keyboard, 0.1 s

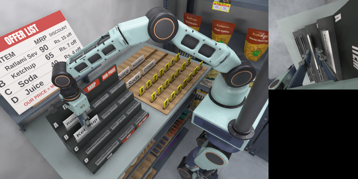R -275 667 479, 0 100 -1, -76 0 65, 20. Base. Camera 847, -7 70 71, 100 10 0

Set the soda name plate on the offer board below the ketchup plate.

> d7 r9 w6
